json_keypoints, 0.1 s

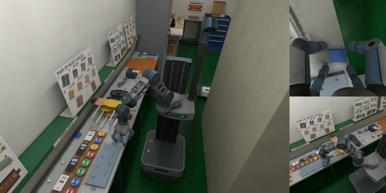R 520 -316 873, 0 0 -100, 88 48 0, 71, tips 0 -45 157, 45 0 157, 0 45 157, -45 0 157. Base. Camera 1372 -45 1855, -82 -13 -56, -19 98 5
{"arm": {"points": [520.3, -315.7, 992.6, 480.0, -337.5, 872.7, 559.9, -294.2, 872.4], "thumb": [0.0, -45.3, 157.1], "index": [45.0, 0.0, 157.4], "middle": [0.0, 44.5, 157.2], "ring": [-45.1, 0.0, 157.5]}, "base": [0.0, 0.0, 0.000]}

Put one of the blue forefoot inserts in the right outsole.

{"arm": {"points": [520.3, -315.7, 989.9, 480.2, -337.5, 870.0, 559.8, -294.4, 869.8], "thumb": [0.0, -45.4, 157.1], "index": [45.1, 0.0, 157.9], "middle": [0.0, 44.6, 157.6], "ring": [-44.6, 0.0, 157.7]}, "base": [-0.1, 0.0, 0.000]}
